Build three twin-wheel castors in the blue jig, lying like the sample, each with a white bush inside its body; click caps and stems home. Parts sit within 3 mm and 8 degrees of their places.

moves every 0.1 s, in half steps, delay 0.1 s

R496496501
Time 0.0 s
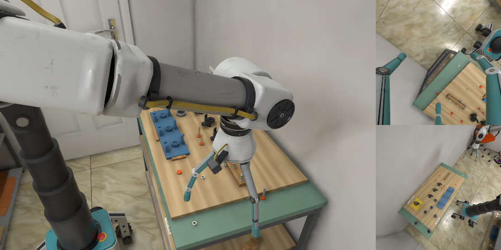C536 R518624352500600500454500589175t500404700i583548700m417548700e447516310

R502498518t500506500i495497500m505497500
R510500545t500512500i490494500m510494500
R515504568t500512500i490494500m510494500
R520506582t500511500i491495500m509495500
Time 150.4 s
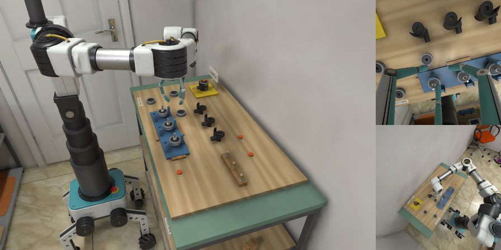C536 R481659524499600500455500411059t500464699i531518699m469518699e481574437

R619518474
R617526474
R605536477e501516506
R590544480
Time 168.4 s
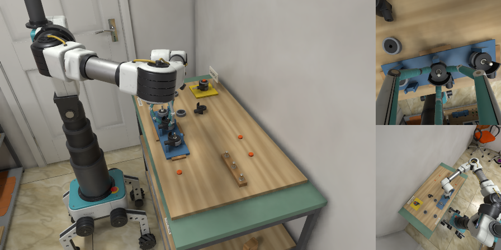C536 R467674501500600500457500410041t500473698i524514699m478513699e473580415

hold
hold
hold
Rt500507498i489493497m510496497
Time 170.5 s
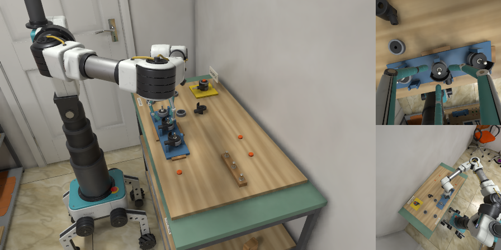C536 R469667502500600500457500410059t500464699i531518700m469518699e473577415

R574466584
R584484594
R587496595500502500500
R585506596e524504591
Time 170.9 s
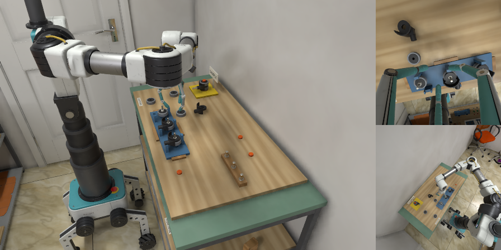C536 R480659514500600500457500410059t500464699i531518700m469518699e478574427

R584514594500502498500
R584522594
R579532589502502498500
R571542580502502498500
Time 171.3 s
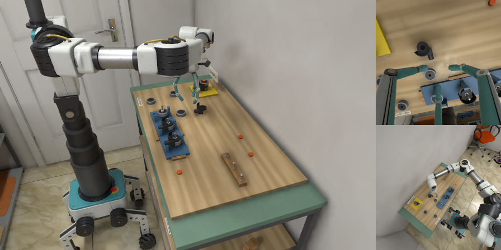C536 R496661531499600499456499410059t500464699i531518700m469518699e482575445

R555548562
R533550538
R515540519
R503522505
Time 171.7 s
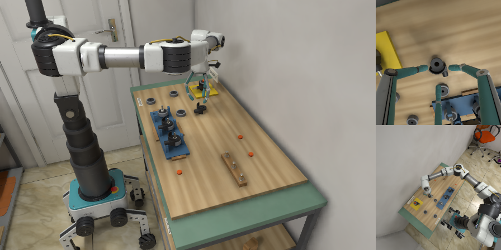C536 R507670543499600499455499411059t500464699i531518700m469518699e483581459

hold
hold
R498498500
hold
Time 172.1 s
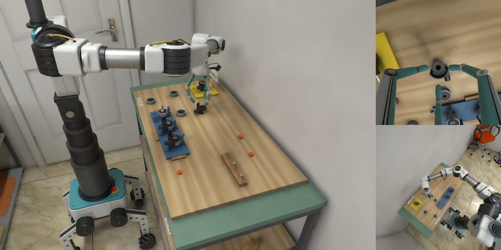C536 R508673544500600500455500411059t500464699i531518700m469518699e483583460

R498504500
R498516500500502500500
R498528500
R498532502
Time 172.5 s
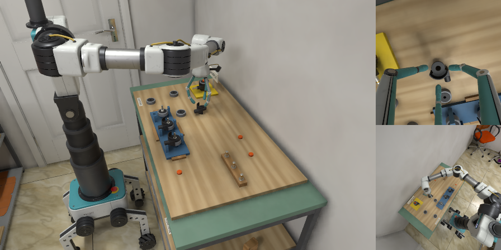C536 R508674544500600500454500411059t500464699i531518700m469518699e483583460

R498532502
R497532503
R496526501
hold
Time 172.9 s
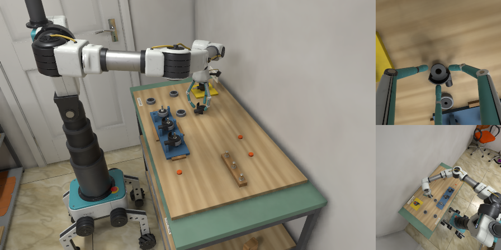C536 R508681544500600500454500411059t500464699i531518700m469518699e483587461

R498502502
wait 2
R498498500
Rt500505500i496497500m504498500
hold
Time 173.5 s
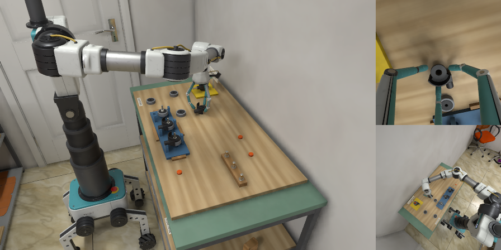C536 R508682544500600500454500411059t500464699i531518700m469518699e482588461

Rt500505500i496497500m504498500
Rt500505500i495497500m504498500
Rt500505500m504498500
Rt500505500i495498500m504498500
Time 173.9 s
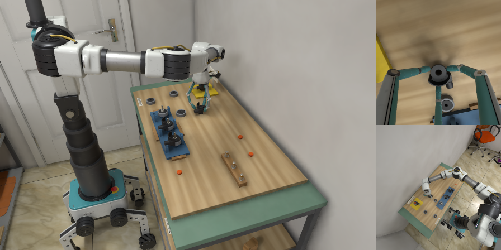C536 R508682544500600500454500411047t500471700i526515700m474515699e482588461

Rt500503499i495497499m504498499
Rt500509497i487492496m512493497
Rt500515495i480488493m519488494
Rt500516495i478487492m521487493
hold
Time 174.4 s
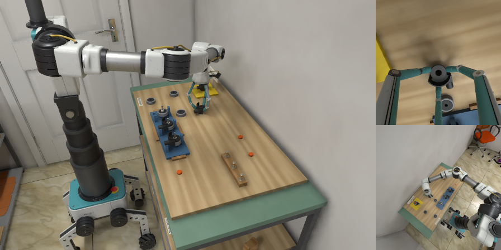C536 R508682544500600500454500411042t500474699i524514699m476515699e482588461

Rt500515496m521488493
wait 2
R496476501
R494452499
R478424495
